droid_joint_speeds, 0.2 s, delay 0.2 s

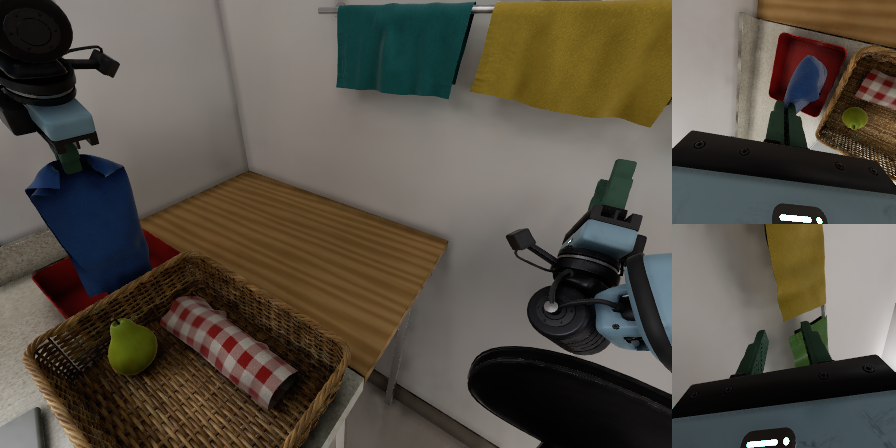R joints 132 33 -143 108 -23 -112 37, 604 -300 1205, 72 -33 61, -56 26 79, 45. L joints 150 59 -111 92 81 -105 0, 511 479 1213, 20 43 -88, -36 -80 -47, 3. Torso joints 458. Base. Head 10 35. Camera 168 15 1392, 81 14 -57, 17 -99 0

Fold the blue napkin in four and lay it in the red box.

[0.00, 0.00, 0.00, 0.00, 0.00, 0.00, 0.00, 0.59, -0.08, 0.05, 0.01, 0.20, -0.02, 0.04, 0.19, 1.00, 0.000, 0.000, 0.000, 0.00, 0.00, 0.00]
